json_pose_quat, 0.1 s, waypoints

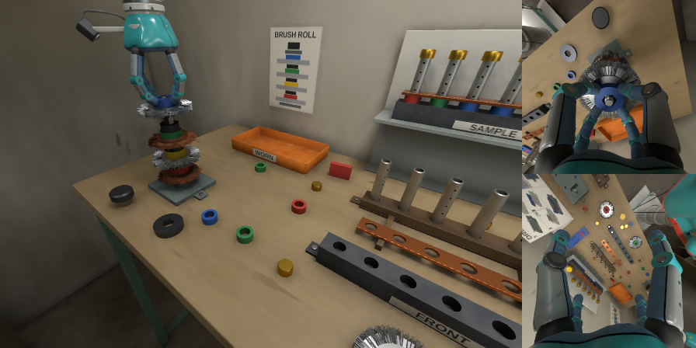R 355 -270 558, 0 0 -100, 0 100 0, 126, tips 0 -73 123, 72 0 123, 0 72 123, -72 0 123. L 461 409 204, -1 -1 -100, -7 100 -1, 35, tips 0 25 122, 25 0 121, 0 -23 123, -24 0 122. Base. Head 28 31. Camera 156 42 304, 75 40 -52, 47 -88 0
{"right": {"position": [0.355, -0.270, 0.558], "rotation": [0.002, 0.000, -1.000, 0.000], "gripper": 0.126, "thumb": [0.000, -0.073, 0.123], "index": [0.072, 0.000, 0.123], "middle": [0.000, 0.072, 0.123], "ring": [-0.072, 0.000, 0.123]}, "left": {"position": [0.461, 0.409, 0.204], "rotation": [0.005, 0.033, -0.999, 0.007], "gripper": 0.035, "thumb": [0.000, 0.025, 0.122], "index": [0.025, 0.000, 0.121], "middle": [0.000, -0.023, 0.123], "ring": [-0.024, 0.000, 0.122]}, "base": [0.000, 0.000, 0.000], "head": [0.486, 0.549]}

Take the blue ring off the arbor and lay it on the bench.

{"right": {"position": [0.354, -0.270, 0.558], "rotation": [0.001, 0.000, -1.000, 0.000]}, "left": {"position": [0.459, 0.417, 0.271], "rotation": [0.004, 0.033, -0.999, 0.007], "gripper": 0.020, "thumb": [0.000, 0.014, 0.117], "index": [0.011, 0.000, 0.115], "middle": [0.000, -0.003, 0.113], "ring": [-0.009, 0.000, 0.115]}, "head": [0.483, 0.549]}
